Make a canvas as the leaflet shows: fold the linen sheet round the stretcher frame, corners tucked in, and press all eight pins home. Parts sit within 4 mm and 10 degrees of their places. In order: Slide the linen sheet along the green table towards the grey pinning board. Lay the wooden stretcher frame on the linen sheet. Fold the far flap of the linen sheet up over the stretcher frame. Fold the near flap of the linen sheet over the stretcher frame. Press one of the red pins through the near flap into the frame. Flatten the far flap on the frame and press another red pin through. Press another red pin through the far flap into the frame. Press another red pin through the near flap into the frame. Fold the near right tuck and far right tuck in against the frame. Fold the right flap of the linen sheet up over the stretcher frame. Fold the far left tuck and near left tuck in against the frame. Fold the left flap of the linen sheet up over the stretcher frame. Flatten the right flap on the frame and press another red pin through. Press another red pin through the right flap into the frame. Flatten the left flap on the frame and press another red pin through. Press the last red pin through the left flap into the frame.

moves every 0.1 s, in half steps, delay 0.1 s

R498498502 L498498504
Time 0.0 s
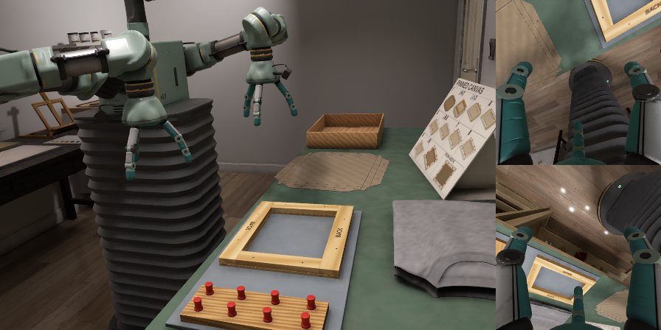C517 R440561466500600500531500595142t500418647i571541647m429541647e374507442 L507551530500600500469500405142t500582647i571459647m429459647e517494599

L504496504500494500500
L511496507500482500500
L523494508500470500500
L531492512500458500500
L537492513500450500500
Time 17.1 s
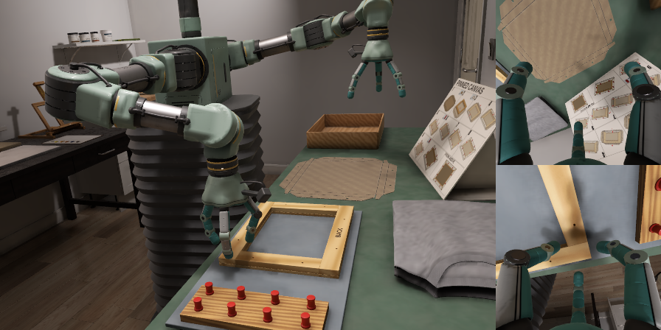C517 R483597433500600500410500456064t500460647i534520647m466520647e416517438 L592545555500600500535500594142t500582647i571459647m429459647e558500615

R498514504
R498532506
R498544506
R498544506
R498530504
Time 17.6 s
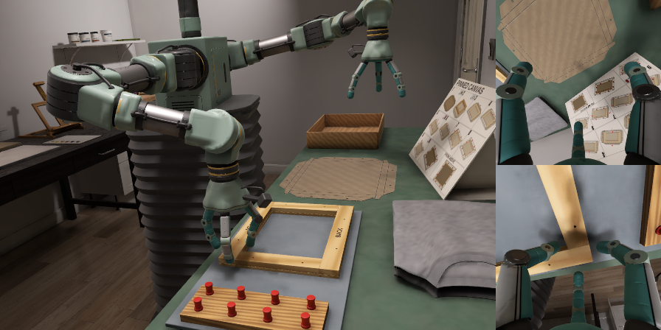C517 R483601434500600500410500456064t500460647i534520647m466520647e417517438 L592545555500600500535500594142t500582647i571459647m429459647e558500615

hold
hold
Rt500504500i496497500m504497500
Rt500512500i489494500m510494500
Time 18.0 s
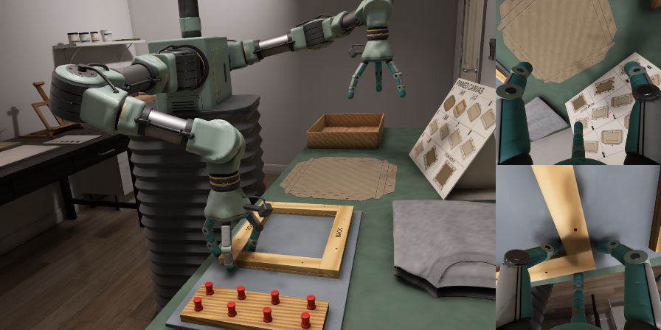C517 R483605434500600500410500456064t500460647i534520647m466520647e419517437 L592545555500600500535500594142t500582647i571459647m429459647e558500615

Rt500512500i489494500m510494500
Rt500507500i493496500m508495500
Rt500510496i487492494m514491494
Rt500523489i471482482m529483484
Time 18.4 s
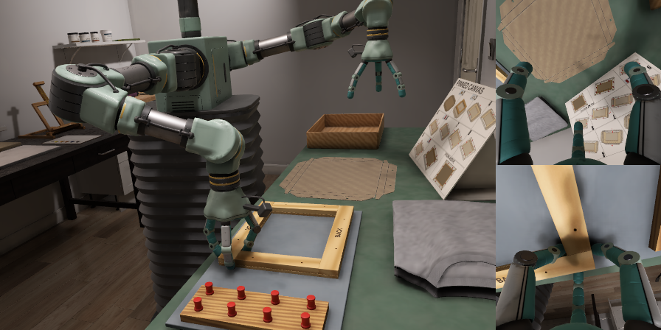C517 R483605434500600500410500456044t500471647i526516647m473516647e419517437 L592545555500600500535500594142t500582647i571459647m429459647e558500615

Rt500534479i459475467m540477469
Rt500534479m540477469
R498494502502500498500t500533480m539477470
R496492500505500492500t500532481i461475469m538477471
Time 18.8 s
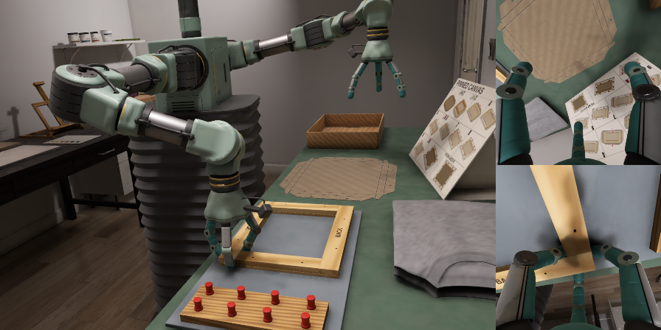C517 R483605434500600500410500456038t500474645i523515645m477515645e419517437 L592545555500600500535500594142t500582647i571459647m429459647e558500615

R494484498509500485500
R494462496511500483500
R494438498511500483500
R496422500e461496517
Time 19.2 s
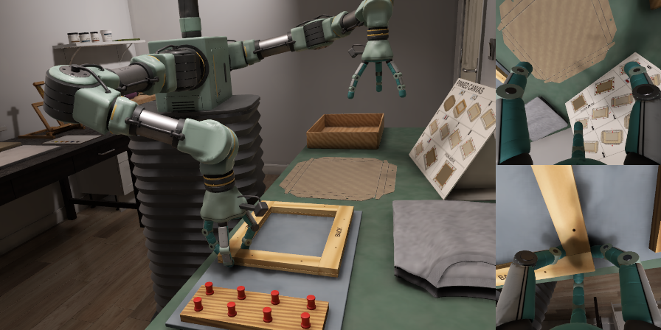C517 R483603434506600504410507456038t500473645i523514644m477514644e415517439 L592545555500600500535500594142t500582647i571459647m429459647e558500615

R496422502i463475471m538479472e469500514
R498440504t500534480i464475473e484500507
hold
hold
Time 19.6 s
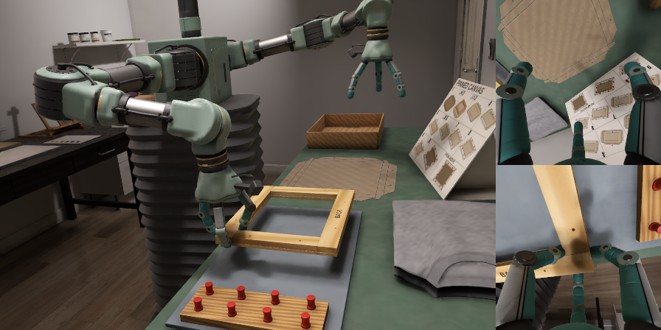C517 R483593434509599506411510456038t500472645i522514644m477514644e410516441 L592545555500600500535500594142t500582647i571459647m429459647e558500616

hold
hold
R498494502502500496500m537478473
hold
Rt500534479i464475472
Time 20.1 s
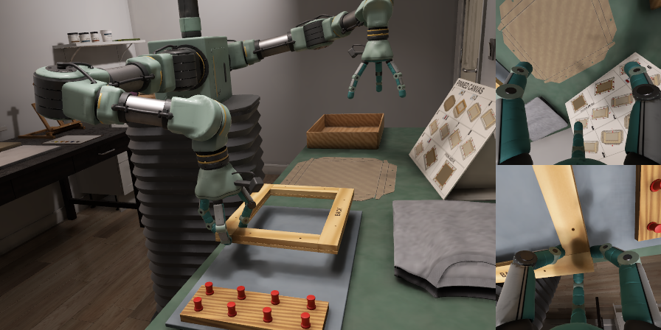C517 R483592434509599506411510456038t500472646i522513644m477513644e409516441 L592545555500600500535500594142t500582647i571459647m429459647e558500615

R500494506504500496500
R512492527
R528488552t500535479i465475473m536478474
R546484585502500496500
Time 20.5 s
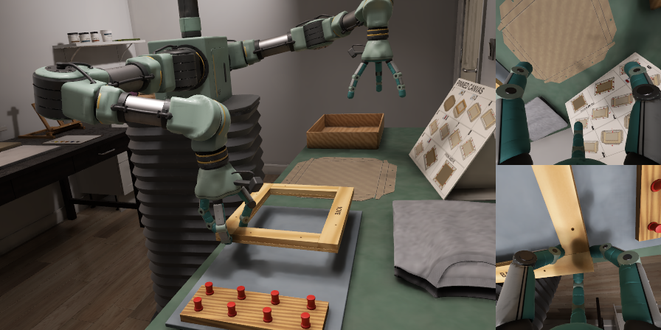C517 R483592434509599507411511456038t500472646i523513644m477513644e409516441 L592545555500600500535500594142t500582647i571459647m429459647e558500615

R560480608
R567478624
R569478629502502496500
R569478631
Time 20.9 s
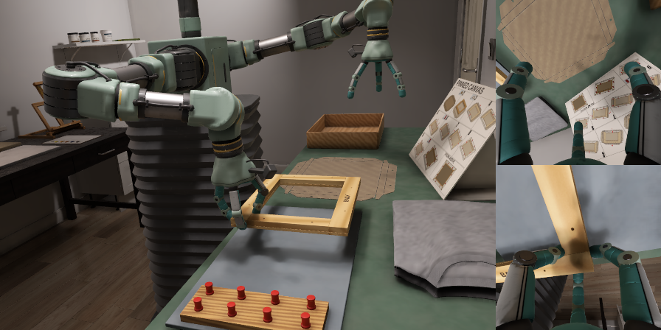C517 R491590448510599506411511456038t500472646i523513644m477513644e417516438 L592545555500600500535500594142t500582647i571459647m429459647e558500615

R569478631
R569476631
R569476631504502496500
R569476631e668496490
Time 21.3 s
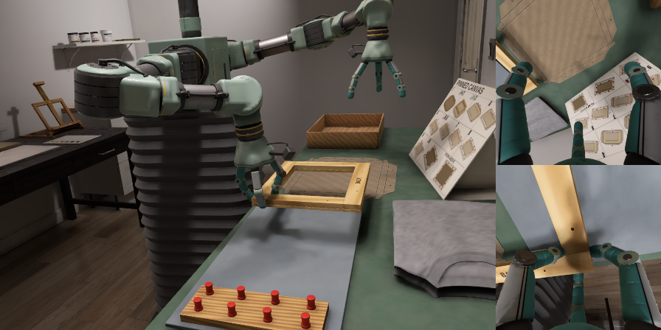C517 R504587470510599506411512457038t500472646i523513644m477513644e440516432 L592545555500600500535500594142t500582647i571459647m429459647e558500615

R569476631
R569476629t500536478i465474473m535478475
R569476629
R569478629
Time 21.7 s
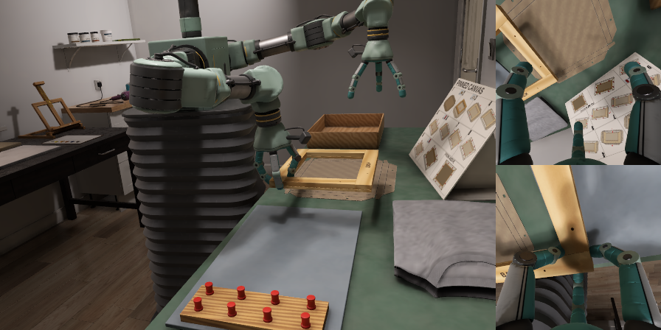C517 R513584487510599506410512458038t500472646i523512644m477513644e460515433 L592545555500600500535500594142t500582647i571459647m429459647e558500615

R567478632504502496500
R564484634
R556492636
R542508639502502496500e655514599
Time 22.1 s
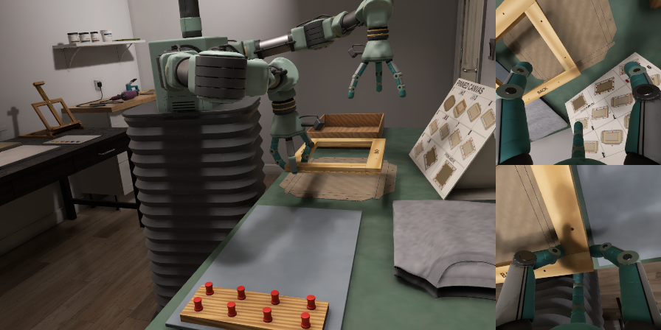C517 R524582507511599507410513458038t500472646i523512644m477513644e488515440 L592545555500600500535500594142t500582647i571459647m429459647e558500615

R526526639i465474474m534478476
R511546630
R500562614
R496574586
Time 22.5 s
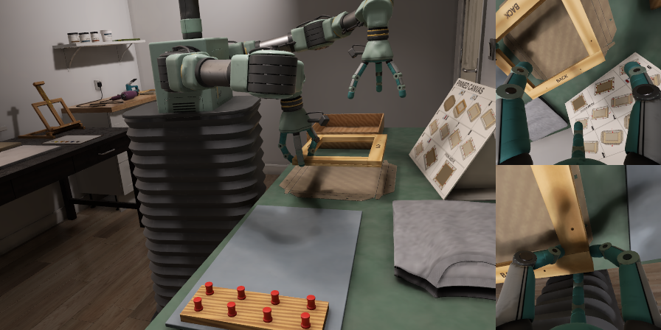C517 R530585528511599506410513459038t500472646i523512644m477513644e511518456 L592545555500600500535500594142t500582647i571459647m429459647e558500615

R494582561
R496578532
R495566516
R496544506t500536477m533478477
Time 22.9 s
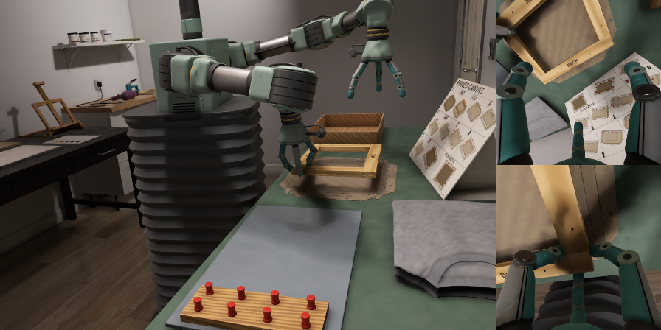C517 R530597539511599506410513459038t500472646i523512644m477513644e520528466 L592545555500600500535500594142t500582647i571459647m429459647e558500615

hold
hold
hold
hold
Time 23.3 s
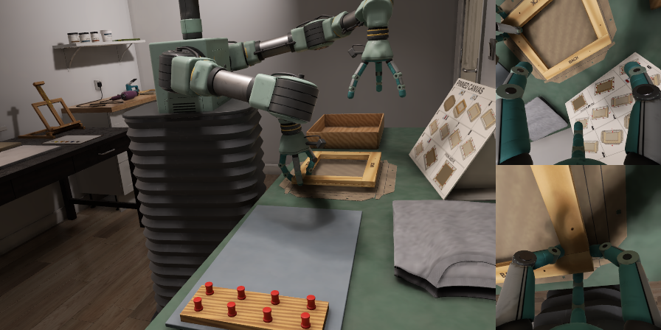C517 R530604540511599507410513459038t500471646i523512644m477513644e520532467 L592545555500600500535500594142t500582647i571459647m429459647e558500615

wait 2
R497504492502502498500i466474474m532478478
R497510486
R497516486500502500500
R497516490
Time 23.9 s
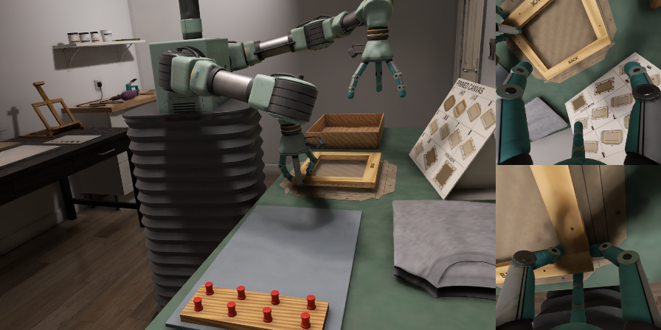C517 R529604539511599507409513459038t500471646i523512644m477512644e519533466 L592545555500600500535500594142t500582647i571459647m429459647e558500615

hold
R498504500t500537476m531479479
hold
hold
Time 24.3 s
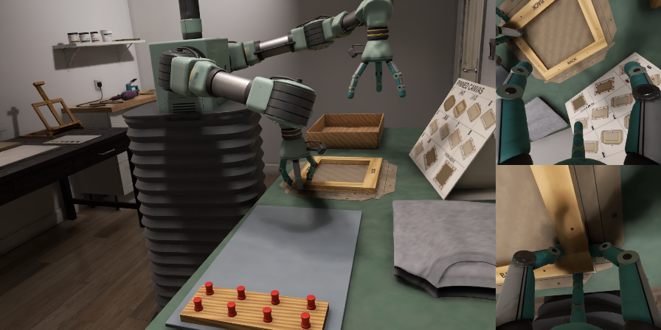C517 R529607537510599506409512460038t500471646i523512644m477512644e518534466 L592545555500600500535500594142t500582647i571459647m429459647e558500615

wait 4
R498498502
hold
Ri466474475m530478480
hold
hold
Lt500494503i497501502m503502502
Lt500466510i483508507m516509507
Lt500434508i463518510m535521510
Rt501538475 Lt500412491i453523508m545527508
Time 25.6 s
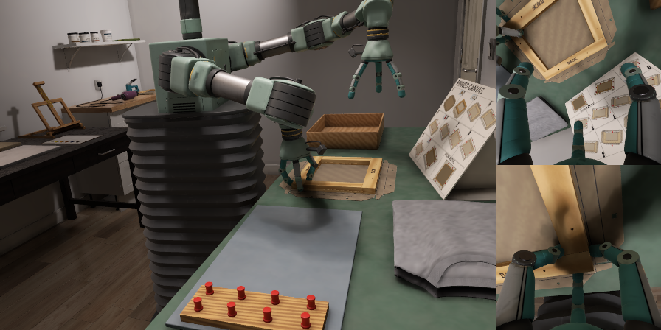C517 R529607537510599506409512460038t500471646i523512644m477512644e518534466 L592545555500600500535500594135t500572651i567461649m433461649e558500615

Lt500418474i457521502m541524503
Rt501538475m529478481 Lt500449475i473514499m526515499
Lt500478485
Lt500496496i495503499m506503498
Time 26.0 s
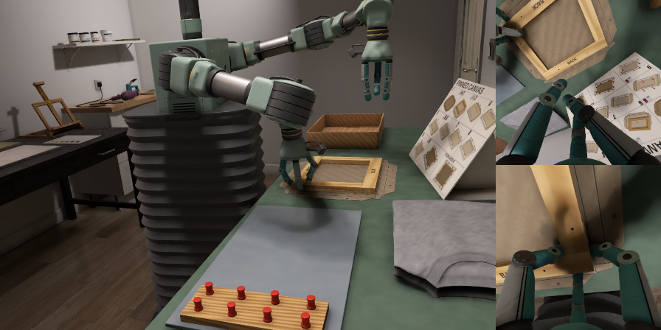C517 R529607537510599506409512460038t500471645i523512644m477512644e518534466 L592545555500600500535500594034t500474636i519484656m479488657e558500615

Lt500507505i490508491m508504492
Lt500521513i497506476m505502476
Lt500523512i503502460m502501460
Lt500520508i509497465m492495462
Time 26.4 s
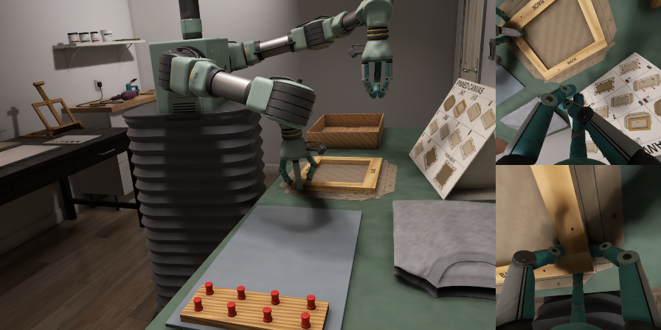C517 R529607537510599506409512460038t500471645i523512644m477512644e518534466 L592545555500600500535500594009t500480639i507495641m492496640e558500615

Lt500516508i505495477
Ri467473476m528478482 Lt500511505i502497487m499497489
Lt500507503i503499494m498498496
Li502499497
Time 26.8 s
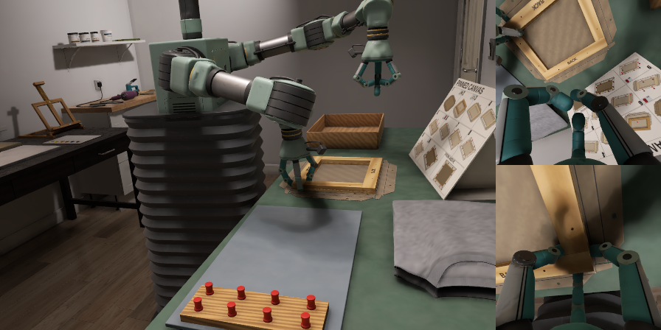C517 R529607537510599506409512460038t500471645i523512644m477512644e518534466 L592545555500600500535500594011t500495645i515491610m484491610e558500615

R498498502500500500500t500522490i481486491m515488493 L504512502496500498500
Rt500501500i499500500m501500500 L514540501490500497500
Rt500499500i501501500m499501500 L526578500484500497500
R498500502t500498500i502501500m498501500 L538610499480500495500
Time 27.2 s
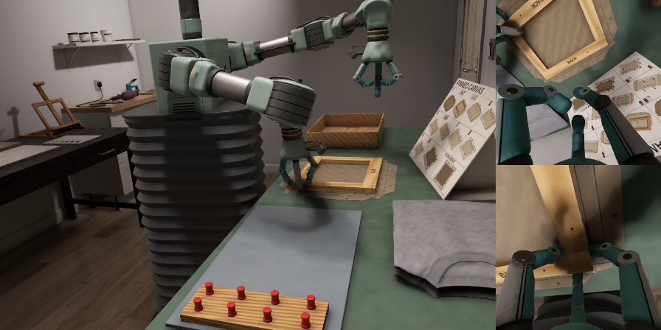C517 R529607537509599506409511459040t500470646i524512644m476512644e519534466 L593546555500600499535501594010t500499647i517490608m483490608e558502616

R498490500t500498499i503501500m497502500 L546632499476500496500
R498470500t500493500i508505501m492505501 L550640496474500494500
R498448504500504498500t500488500i514509502m486509502 L550644494472500494500
R501432512500510500500t500489500i511508502m489507501 L550644496472500494500
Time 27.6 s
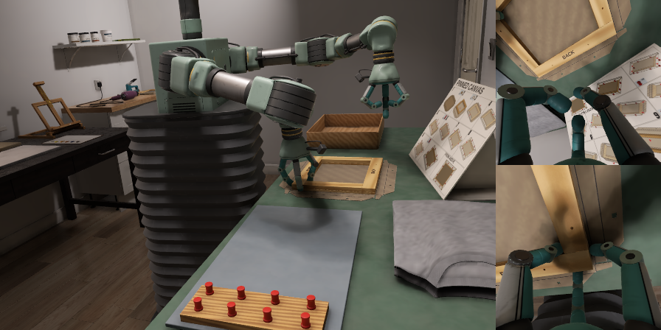C517 R529606537510599506409511460048t500465646i527514644m473515645e518534466 L599565554502599487535511593010t500500647i517490608m483490608e560517620

R504436524502522502500t500503500i498500501m503499501 L544642499476500496500
R511452535502534504500t500504501i496499501m504498501 L534636500480500495500
R513470545502544506500 L524622500486500497500
R515482549503550508500t500505500i496498500m504498500 L512604499
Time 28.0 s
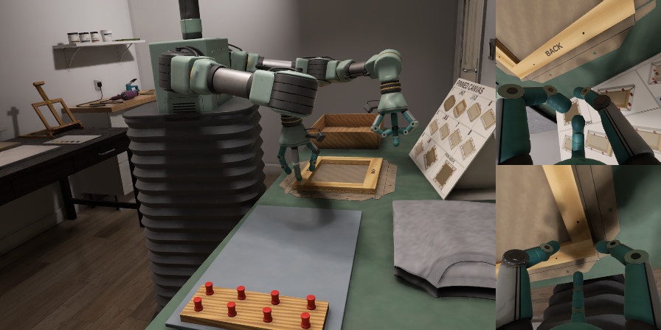C517 R530596541510599506405511471060t500461647i532519646m468518647e522529469 L608589553504596473535524591010t500500647i517490608m483490608e557537621

R518488551503552508500t500506500i496497500m505498500 L504574500
R518488551500554506500t500506500i496497500m505497500 L498544500498500498500
R516490551500552506500t500505500i496497500m505497500
R516488551500552506500t500506500i496498500m505497500
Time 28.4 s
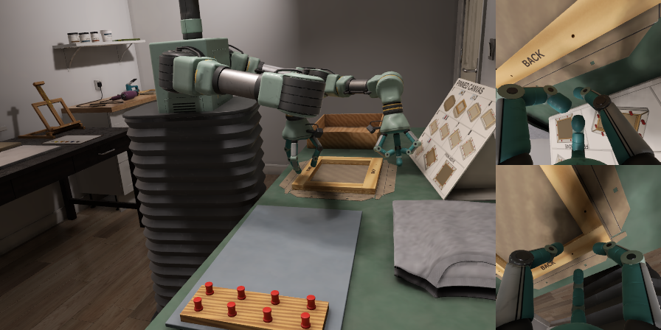C517 R533595547507600505400507494050t500466647i529516647m472516647e526531475 L609601552505596471536526590010t500500647i517490608m483490608e556543620

R516490551500552506500t500506500i496498500m505497500
R518490551500552506500t500505500i496498500m505497500
R516490551500552504500t500506500i496498500m505497500
R516488551500552504500t500505500i496498500m505497500
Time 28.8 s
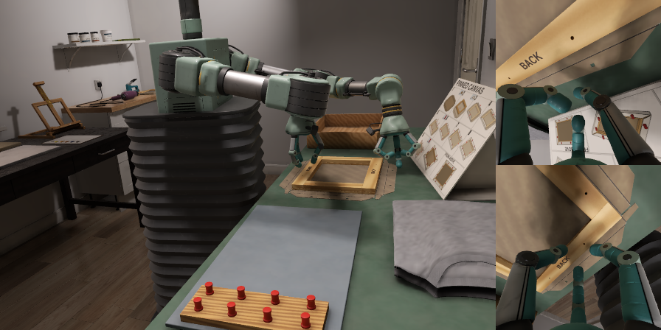C517 R536593556505600503403504525037t500474647i524514647m478512647e531534485 L609602552505595470536526590010t500500647i517490608m483490608e556543620

R516488551500552504500t500505500i496498500m505497500
R518488551500554504500t500505500i496498500m505497500
R518490551498554504500t500505500i496498500m505497500
R518490551498554504500t500505500i496497500m505497500
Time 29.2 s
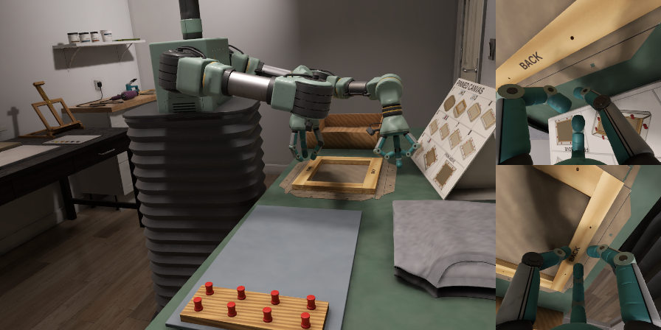C517 R538592562503600502412502548026t500480647i520512647m483510647e533536492 L609602552505595470536526590010t500500647i517490608m483490608e556543620

R515500549498550504500t500505500i496497500m505497500
R513516545498546504500t500505500i496497500m505497500
R511538535498538502500t500505500i495498500m505497500
R506554522t500505500i495498500m505497500
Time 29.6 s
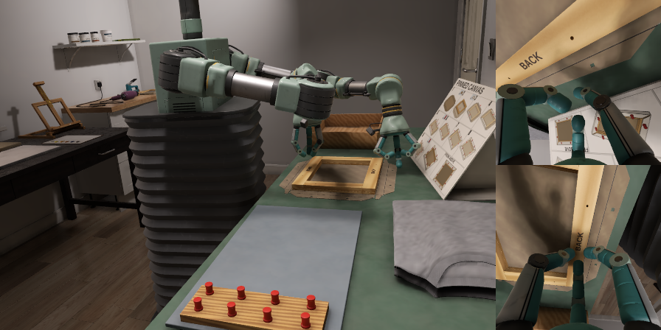C517 R541592570501600500429500570014t500486647i515508647m489506647e536538500 L609602552505595470536526590010t500500647i517490608m483490608e556543620

R501550512500512500500t500505500i495498500m506497500
R498534504t500506500i495497500m505497499
Rt500505500i495497500
R498504500i495497500
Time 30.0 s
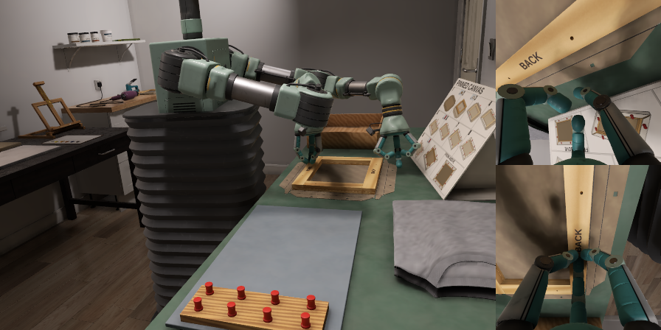C517 R542600573500600500437500577001t500492648i509506647m494504648e535544504 L609602552505595470536526590010t500500647i517490608m483490608e556543620

Ri495497500
Rt500506497i495497497m507495496
Rm506496496
Rm506496497
Rt500506497i495497497m507495496
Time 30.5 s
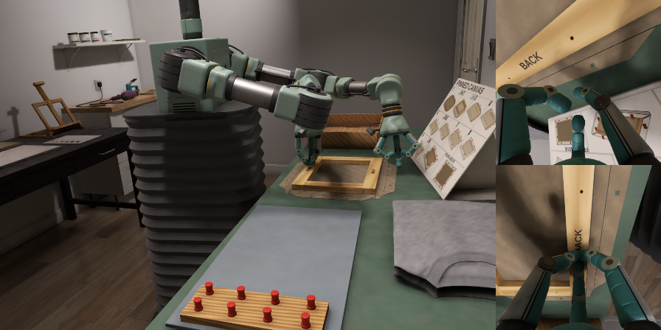C517 R542600573500600500436500577000t500494647i507505647m494505647e534545504 L609602552505595470536526590010t500500647i517490608m483490608e556543620

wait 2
Rt500505497m506496496
hold
R498496498
L498496498
hold
R498498498
Rt500504498 L496496500
hold
R498498500m505497497
R498500500 L496500500
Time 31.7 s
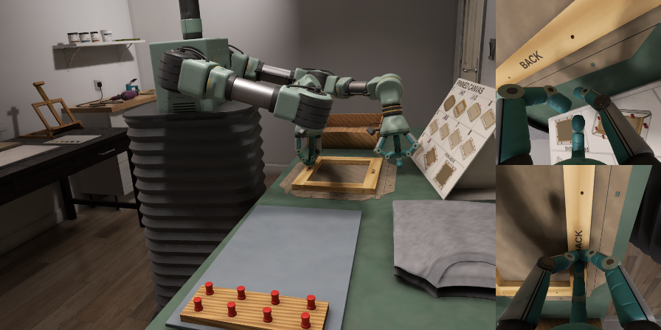C517 R542600573500600500436500577000t500493647i507505647m494505647e534544503 L609602552505595470536526590010t500500647i517490608m483490608e556543620

R500512498500502500500 L498512498
R500524498e496510496 L498526496
R500534496e496508496 L498534496
R500534498e498504498 L498534498
Rt500510494i487493492m513492492 L494524500
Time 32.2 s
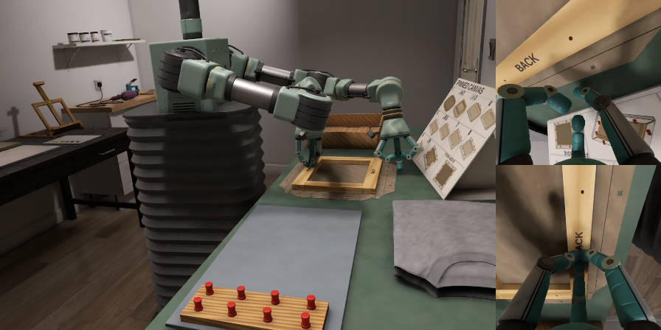C517 R542602573500600500437500578000t500494647i507504647m495505647e534544503 L609606552505595470536526590010t500500647i517490608m483490608e555545618

R500532498t500523484i472483477m528483476 L490514505
Rt500534472i461477458m539476456 L488504505
R498530496t500535471i460477456m540476454 L486500507
L488494505t500503501
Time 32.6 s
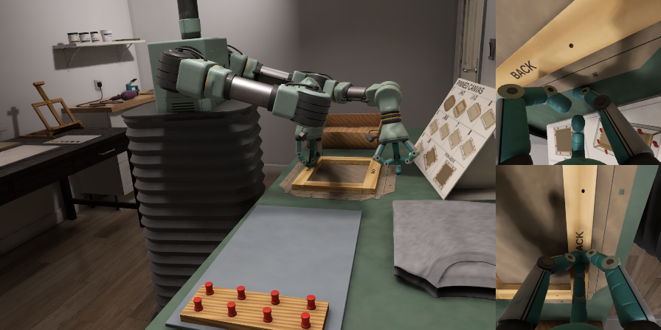C517 R543603573501600500437500578000t500496645i506504645m496505645e535544503 L608607552506595470536526590011t500498646i517490608m483490608e554546618

Rm539475455 L488490505
Rt500534472i461477457 L488486505t500503501
L486482507
L485482509
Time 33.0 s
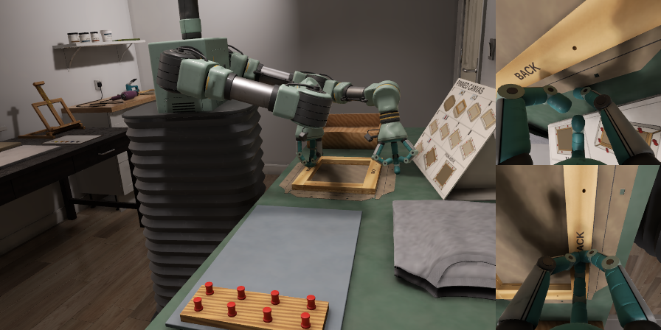C517 R543603573501600501437500578000t500496645i506504645m497505645e535544503 L607606552506595470536526590010t500500646i517490608m483490608e555546621

L483482509t500502501
L481482509
Rm539474455 L477480510t500503501e501502514
L475480512
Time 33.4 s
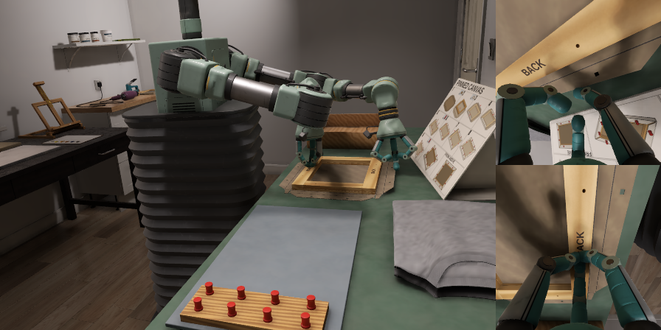C517 R543603573501600501437500578000t500497645i506504645m497505645e535544503 L607603552507595470536526590010t500499646i517490608m483490608e555546623

L473482512
L471484512t500504502
L471486512
L469490510
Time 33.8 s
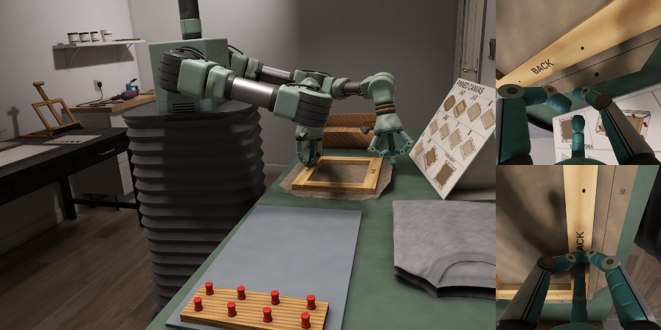C517 R543603573501600501437500578000t500496645i506504645m497505645e535544503 L604600553507595470536526590011t500498645i517490608m483490608e556545626

L469494512t500505504
L469496510
L467500510t500507504
L467502510t500508505
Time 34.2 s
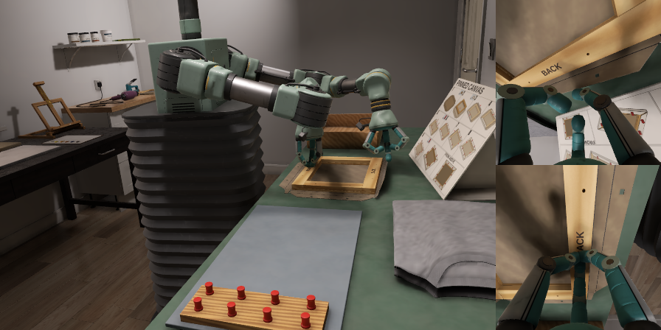C517 R543603573501600501437500578000t500496645i506504645m497505645e535544503 L601597555507595470536526590012t500497645i517490608m483490608e556545629

L469506510t500509505
L470508508
L472512508t500510506
L474514508
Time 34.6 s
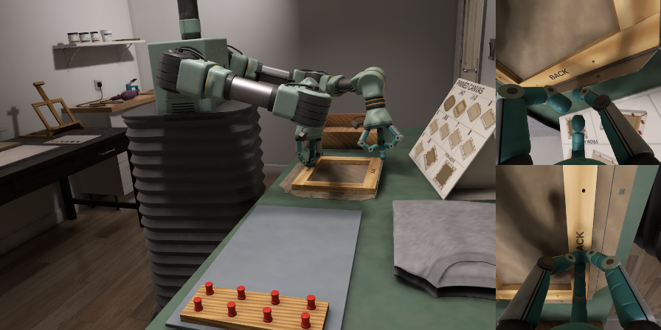C517 R543603573501600500437500578000t500496645i506504645m497505645e535544503 L597596556506595470536526590012t500497645i517490608m483490608e556546633

L476516508t500511506
L480520505t500512506
L482522505
L482524505t500513506
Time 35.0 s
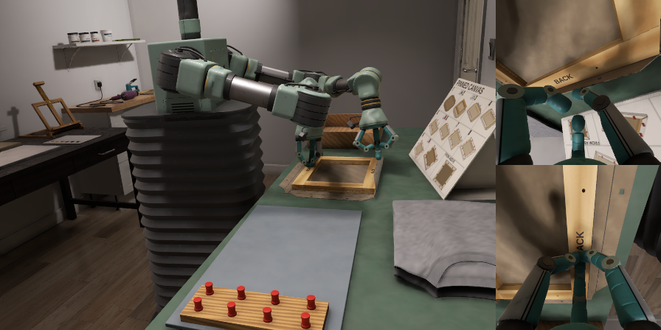C517 R543603573501600500437500578000t500496645i506504645m497505645e535544503 L594596557506595470536526590012t500497645i517490608m483490608e555547636

L484526505t500514506
L488528503t500515507
L492528503
L496528502t500514507
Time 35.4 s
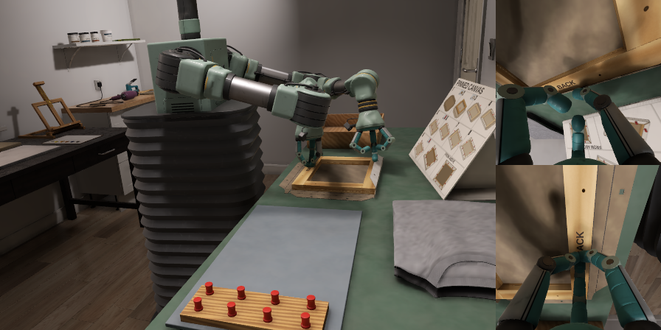C517 R543603573501600500437500578000t500496645i506504645m497505645e535544503 L591598558505595470536526590011t500499646i517490608m483490608e554549637

L498526502t500514506
L500522504
L500520502t500507503
Lt500506503
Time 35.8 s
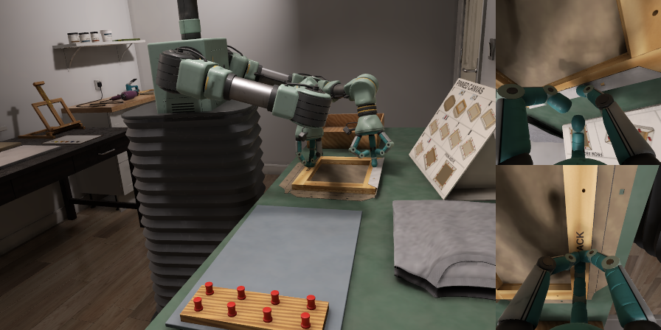C517 R543603573501600501437500578000t500496645i506504645m497505645e535544503 L591601558505595470536526590013t500505649i517490608m483490608e554550637

Lt500506503
Lt500506503
hold
hold
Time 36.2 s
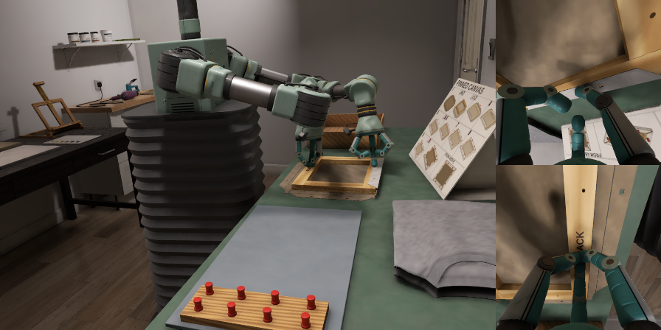C517 R543603573501600500437500578000t500496645i506503645m497505645e535544503 L591602559506595470536526590011t500502647i517490608m483490608e554550637

R498506496 L499500492t500506504
R498484496t500533473m539475456 L503486486
R497450492t500525482i469482471m531479470 L509466481
R499420482t500500501i498499501m500497501 L509448485
R502414446t500504498i492496496m507493495 L488436499502502502500t500505502
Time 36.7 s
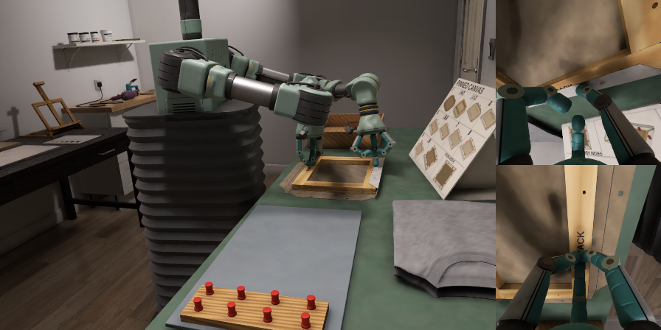C517 R543598572500600500437500578000t500495646i507504646m496505646e535540502 L593599557505595470536526590013t500505650i517490608m483490608e555548635

R507432405t500519487i475486480m524484479 L457436515502502504500t500503501
R513454371t500533474i462478459m538476458 L418452532503502508500t500501500
R520466352t500535470i460478454m539475452 L387472544505502510500t500493496
R527472348t500534471i460478455m539475453 L367488549505502514500t500492496
